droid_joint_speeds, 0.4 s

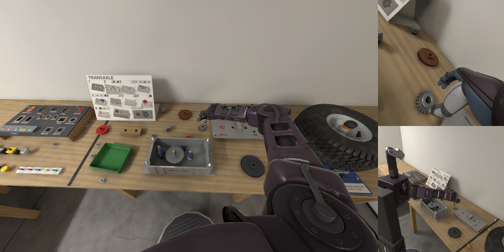R joints 69 47 -101 69 50 -33 57, 600 -298 68, 0 0 -100, 99 -11 0, 46, tips 12 10 105, 20 69 106, 6 69 105, -8 34 55, -18 33 50. Torso joints 804. Base. Head -20 50. Camera 124 -29 671, 60 -22 -77, -34 -94 0

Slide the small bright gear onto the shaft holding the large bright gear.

[-0.07, -0.04, 0.01, -0.09, -0.03, 0.06, 0.01, 0.43, 0.000, 0.000, 0.000, 0.000, 0.000, 0.000, 0.000, 0.000, 0.000, 0.000, 0.000, 0.000, 0.000, 0.000, 0.000, 0.000, 0.000, 0.000, 0.000, 0.00, 0.00]
